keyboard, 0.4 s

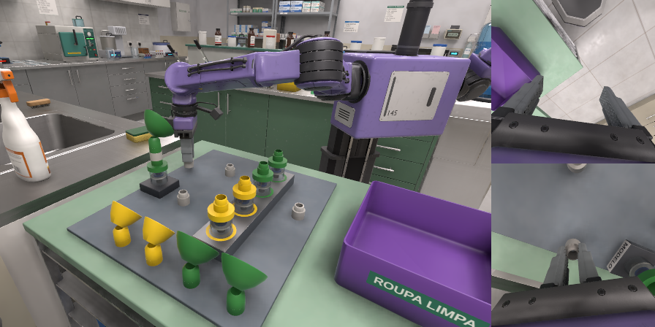R -155 318 688, 0 100 1, 4 1 -100, 20. L 592 89 515, 0 100 0, 98 0 20, 94. Base. Camera 371, 2 44 90, 100 -4 0

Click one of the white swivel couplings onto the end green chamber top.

R> d14 r75 s5 x20
